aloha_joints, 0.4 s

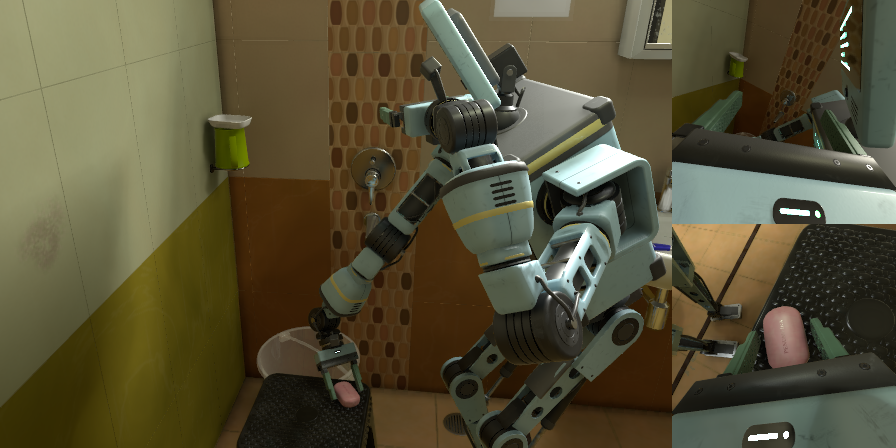R joints 77 -11 123 33 116 69 -154, 435 -130 451, -13 69 -72, 98 19 0, 71. L joints 97 43 -17 122 -56 61 -2, 368 111 1272, -2 -100 -7, -99 1 11, 110. Torso joints 365. Camera 749 1060 1480, -22 -89 -39, -97 24 -1
[1.701, 0.751, -0.301, 2.132, -0.972, 1.063, -0.029, 1.00, 1.342, -0.198, 2.148, 0.568, 2.033, 1.213, -2.691, 0.64, 0.365]

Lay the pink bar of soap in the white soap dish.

[1.700, 0.751, -0.302, 2.132, -0.972, 1.063, -0.029, 1.00, 1.347, -0.205, 2.152, 0.588, 2.040, 1.210, -2.711, 0.62, 0.365]
